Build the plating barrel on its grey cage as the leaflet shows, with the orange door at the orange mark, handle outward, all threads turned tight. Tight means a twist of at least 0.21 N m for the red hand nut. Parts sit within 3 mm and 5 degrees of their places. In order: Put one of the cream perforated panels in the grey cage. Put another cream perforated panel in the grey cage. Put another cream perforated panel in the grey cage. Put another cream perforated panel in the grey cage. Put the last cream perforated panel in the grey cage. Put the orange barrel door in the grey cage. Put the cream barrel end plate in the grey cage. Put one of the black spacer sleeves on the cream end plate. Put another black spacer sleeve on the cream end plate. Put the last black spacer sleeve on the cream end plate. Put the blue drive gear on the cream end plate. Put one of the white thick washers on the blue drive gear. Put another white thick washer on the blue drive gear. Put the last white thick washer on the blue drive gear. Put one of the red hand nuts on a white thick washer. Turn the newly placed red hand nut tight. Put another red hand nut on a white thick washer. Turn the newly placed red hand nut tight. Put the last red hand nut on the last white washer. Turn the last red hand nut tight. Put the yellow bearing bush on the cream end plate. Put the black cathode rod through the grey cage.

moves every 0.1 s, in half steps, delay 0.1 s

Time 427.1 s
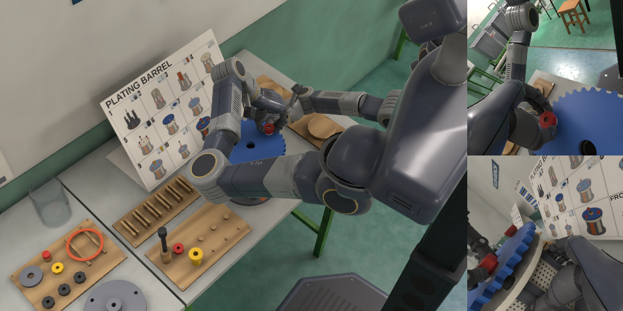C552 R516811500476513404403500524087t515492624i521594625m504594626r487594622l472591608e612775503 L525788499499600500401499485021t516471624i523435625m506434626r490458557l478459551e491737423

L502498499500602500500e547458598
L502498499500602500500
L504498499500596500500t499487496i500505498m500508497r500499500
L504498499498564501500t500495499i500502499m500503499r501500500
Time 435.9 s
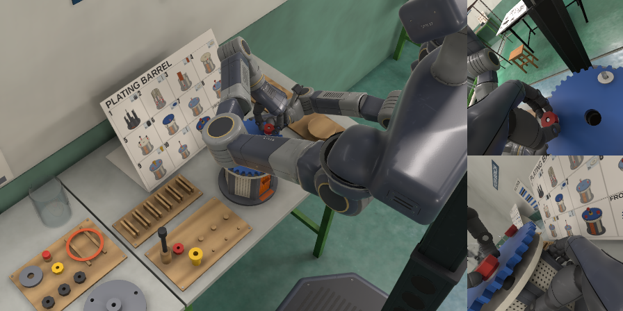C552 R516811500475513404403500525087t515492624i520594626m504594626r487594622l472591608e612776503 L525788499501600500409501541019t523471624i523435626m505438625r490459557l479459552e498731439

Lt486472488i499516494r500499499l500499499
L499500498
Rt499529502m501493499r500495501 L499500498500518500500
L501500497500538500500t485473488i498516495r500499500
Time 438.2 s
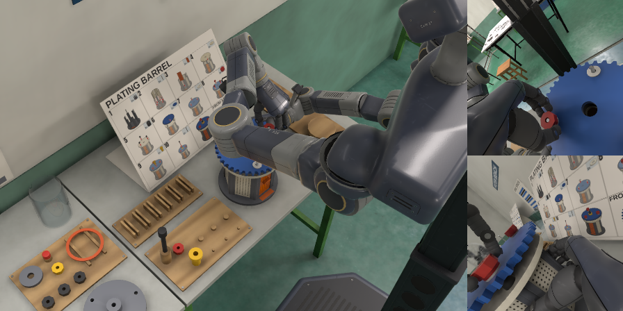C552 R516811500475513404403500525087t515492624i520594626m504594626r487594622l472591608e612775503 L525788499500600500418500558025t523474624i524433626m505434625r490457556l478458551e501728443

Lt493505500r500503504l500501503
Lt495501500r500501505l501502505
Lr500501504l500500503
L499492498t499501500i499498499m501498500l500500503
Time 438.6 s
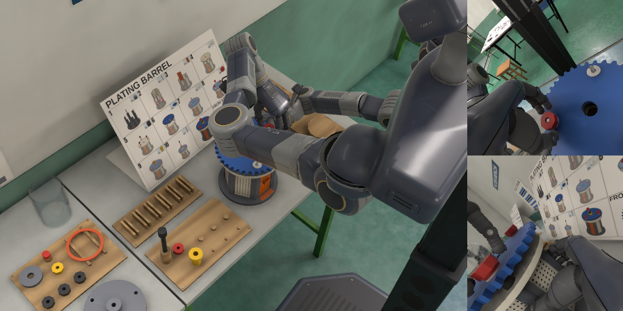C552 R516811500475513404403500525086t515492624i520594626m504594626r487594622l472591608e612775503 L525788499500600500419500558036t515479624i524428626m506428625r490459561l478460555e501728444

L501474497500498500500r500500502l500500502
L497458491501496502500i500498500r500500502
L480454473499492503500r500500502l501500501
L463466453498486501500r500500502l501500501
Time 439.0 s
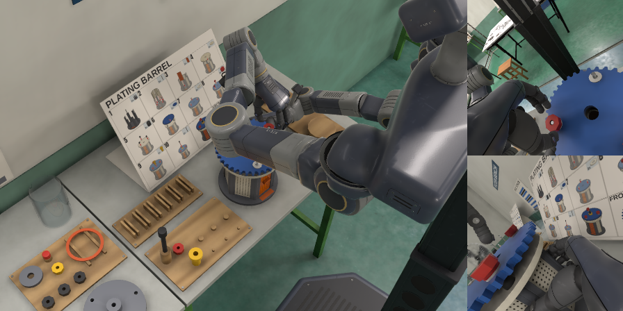C552 R516811500475513404403500525086t515492624i520594626m504594626r487594622l472591608e612775503 L524782498499600500417499556039t515480624i524426625m507427625r490460564l478460558e499727442

L449490435496484501500r500500502e454506431
L438510422496484501500e455512420
L435518418496484501500l500501501e460510416
L436520420496484501500e463494420
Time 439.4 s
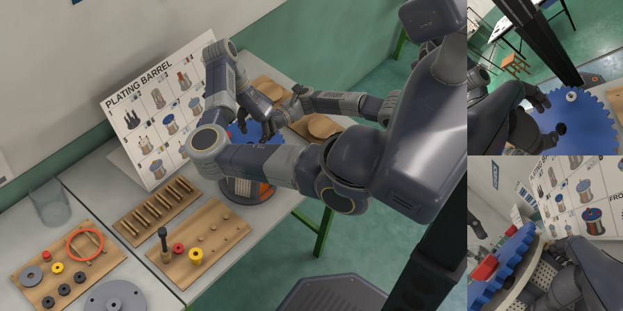C552 R516811500475513404403500525087t515492624i520594626m504594626r487594622l472591608e612775503 L512781484498600498411500546039t515480624i524426626m507427625r490460566l479460559e489728428

L436520422496484501500e470492422
L436520420496484501500e479502423
L436520420496484501500e486508427
L436518420496484501500e489500430
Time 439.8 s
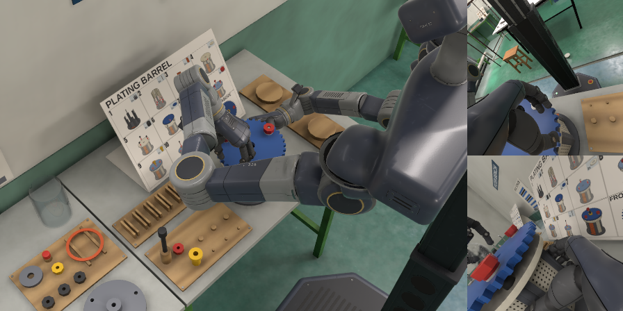C552 R516811500475513404403500525087t515492624i520594626m504594626r487594622l472591608e612775503 L498785466498600495406500535039t515480624i524426626m507427625r490460566l479461560e483728409

L436518420496484501500e489482434
L436518422496484501500e492482439
L436520422496484501500e498494444
L436522422496484501500e503502451
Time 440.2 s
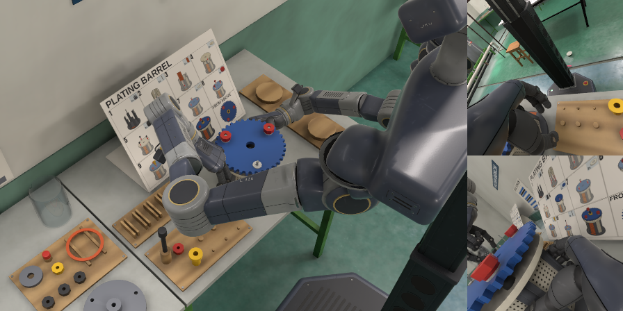C552 R516811500475513404403500525087t515492624i520594626m504594626r487594622l472591608e612775503 L484790449498600492403500523039t515480624i524426626m507427625r490460566l479461560e481726394

L439526423496482501500e503502459
L443538430496482501500
L451560441494482502500
L464576455494482502500
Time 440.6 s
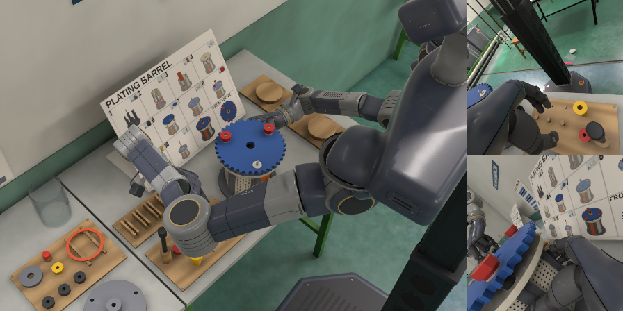C552 R516811500475513404403500525087t515492624i520594626m504594626r487594622l472591608e612775503 L470797433499599490400500510039t515480624i524426626m507427625r490460566l479461560e482727383

L481584475496484501500
L494580489498486501500e509534527
L501562496498490501500
L502538499498494501500
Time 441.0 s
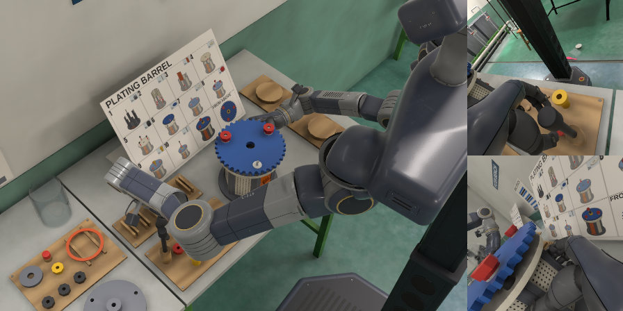C552 R516811500476514404403500525087t515492624i520594626m504594626r487594622l472591608e612775503 L466815428501599487400501498039t515480624i524426626m507427625r490460566l479461560e484735386

L503516501
L503504501
L502498499501500502500
hold
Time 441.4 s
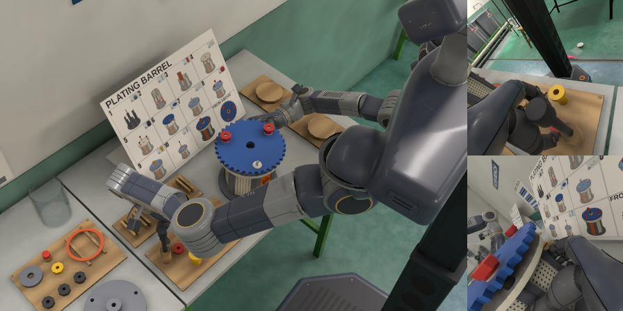C552 R516811500476513404403500525087t515492624i520594626m504594626r487594622l472591608e612775503 L466819428501599486400500496039t515480624i524426626m507427625r490460566l479461560e485737388

hold
Rt500529503i501481501m499493500r500495501
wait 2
L503498501
Rr500496500
hold
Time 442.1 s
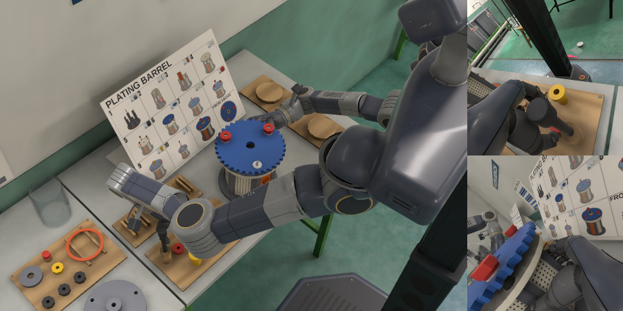C552 R516811500476513404403500525087t515492624i521594626m504594626r487594622l472591608e612775503 L466819428501599486400500496039t515480624i524426626m507427625r490460566l479461560e485737388

hold
L502520499
L502540499
L502544499
L502536499t500496500i500505500m500504500
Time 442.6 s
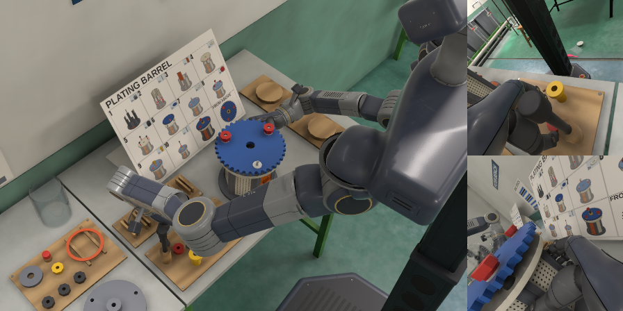C552 R516811500476513404403500525087t515492624i521594626m504594626r487594622l472591608e612775503 L466822429501599486400500496039t515480624i524426626m507427625r490460566l479461560e486739391

L502520499t500489500i500512500m500512500
L504506499t500489500i500513500
L504500499t500490500i500506500m500505500
Lt500498499i499502499m500500499
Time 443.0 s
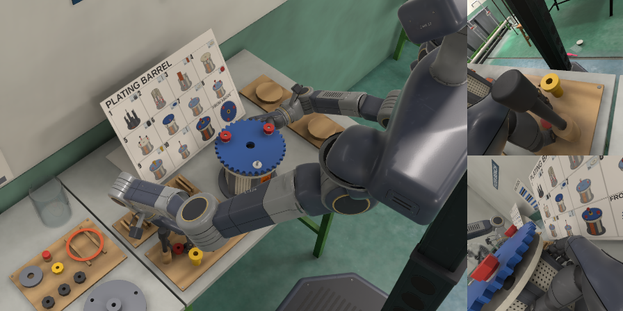C552 R516811500476513404403500525087t515492624i521594626m504594626r487594622l472591608e612775503 L466828429501599486400500496025t515474625i524434626m507435626r490460566l479461560e487741394

Lt501493497i499503498m499502498r500500498l500499498
Lt501488497i498506498m499505498r500500497l501500497
L502496499t502487497i499507498l501500497
L502476499500498500500r500500497l501499497
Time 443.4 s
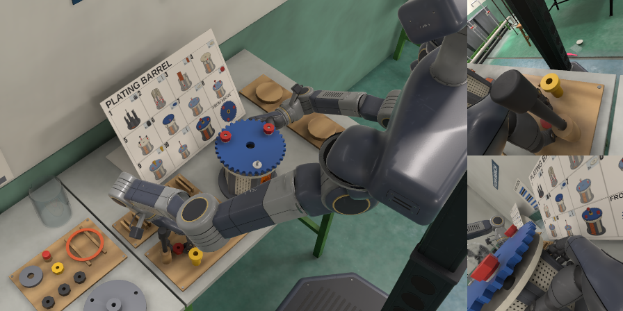C552 R516811500476513404403500524087t515492624i521594626m504594626r487594622l472591608e612775503 L466829429501599486400500496024t515474624i524434625m506435625r490460565l479461558e487742394

L502452499503494501500t501488497i499508498m500506498r500500497l501500497e489476468
L509426501504488501500r500500497l500500498e488466445
L520410508506482500500r500500497l500500498e493468435
L541416528507478502500e501482439
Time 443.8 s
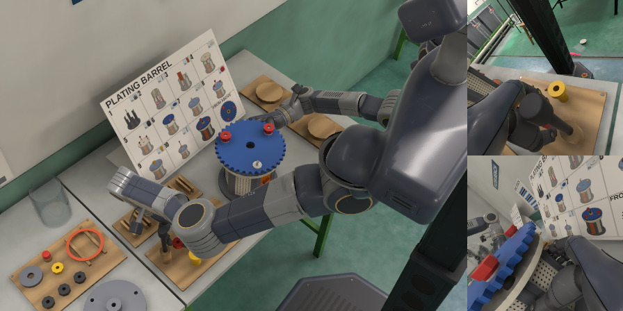C552 R516811500476513404403500524087t515492624i521594626m504594626r487594622l472591608e612775503 L466819429501599488400500491024t515473624i524435625m506435625r490460561l479461555e485737386

L564430546507476502500i499507498r500499497l500499498e507494451
L576440557507474502500e511500463
L576444559507474502500e510502473
L578448558507476502500r499499499l500499499e508504480
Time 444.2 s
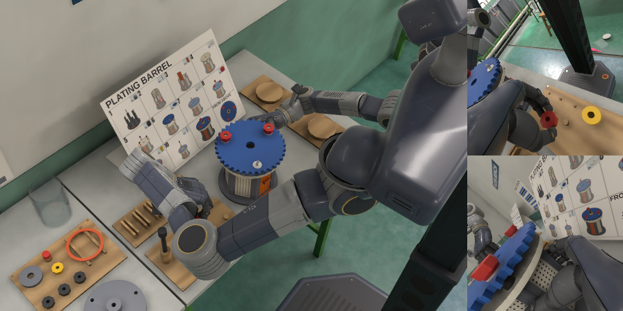C552 R516811500476513404403500524087t515492624i521594626m504594626r487594622l472591608e612775503 L476805437500600492403499476023t515473624i524435625m506435625r490460558l479460553e487734374

L578448558509476503500e506504487
L578446558509476503500e504504492
L578446558507474502500r500499499l500499499e499500503
L576448559506474504500
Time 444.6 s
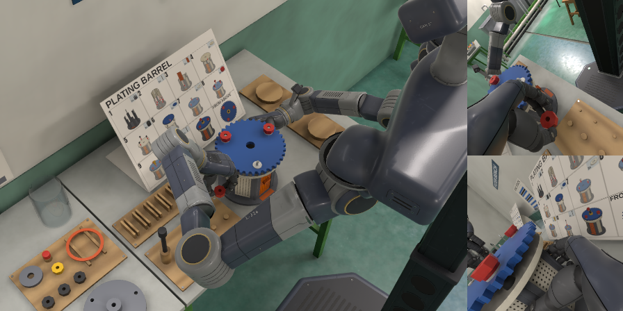C552 R516811500476513404403500524087t515492624i521594626m504594626r487594622l472591608e612775504 L495792452498600499410498457023t515473624i524435625m506435625r490459557l478459552e488735371

L576448559506476504500
L575452555508476504500
L569464549508476504500e489492529
L547492533505482503500
